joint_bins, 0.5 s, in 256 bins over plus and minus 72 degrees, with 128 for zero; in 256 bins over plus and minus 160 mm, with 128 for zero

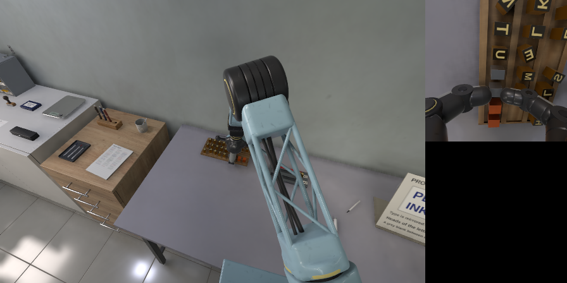R joints -36 53 -16 95 20 29 12, 737 290 778, 11 0 -99, 99 -4 11, 11, tips 0 -18 158, 30 123 159, 0 16 160, -30 123 159. Torso joints 494. Camera 18 224 1646, 67 17 -72, 25 -97 0

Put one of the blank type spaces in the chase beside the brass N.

128 125 127 129 127 130 128 0 128 130 127 128 121 133 128 125 127 128 121 133 128
